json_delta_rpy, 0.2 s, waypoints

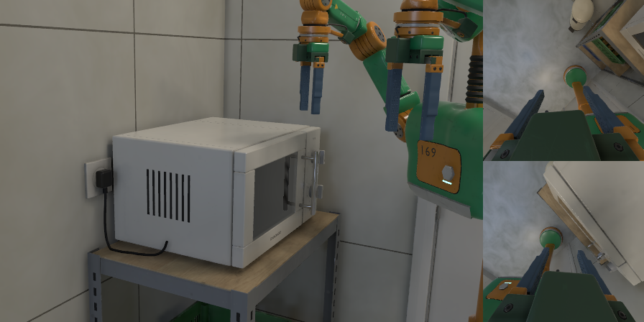R 335 -185 303, 0 -1 -100, -4 -100 1, 57. L 337 182 309, 0 0 -100, 0 -100 0, 80. Camera 824 872 419, -30 -93 -20, -95 30 2

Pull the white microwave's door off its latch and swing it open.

{"right": {"position": {"x": -8.6, "y": -15.2, "z": -32.0}, "rotation": {"roll": -4.0, "pitch": -1.1, "yaw": -13.0}, "grip": 0.35}, "left": {"position": {"x": -0.3, "y": 0.0, "z": 0.2}, "rotation": {"roll": 0.0, "pitch": -0.1, "yaw": 0.0}}}
